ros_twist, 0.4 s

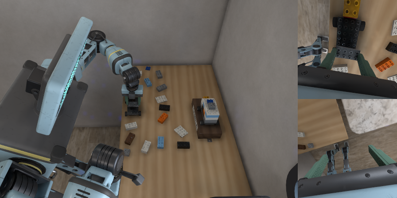R 377 -211 295, 0 0 -100, 0 -100 0, 110. L 363 358 83, 0 0 -100, 100 2 0, 57. Base. Camera 503 -498 1066, -4 67 -74, 100 6 0

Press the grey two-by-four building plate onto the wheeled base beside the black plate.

right_twist: {linear: {x: 0.000, y: 0.000, z: 0.000}, angular: {x: 0.00, y: 0.00, z: 0.00}}
right_gripper: {position: 0.110}
left_twist: {linear: {x: -0.009, y: -0.029, z: -0.035}, angular: {x: 0.01, y: 0.00, z: 0.20}}
left_gripper: {position: 0.047}
cmd_vel: {linear: {x: 0.000, y: 0.000}, angular: {z: 0.000}}
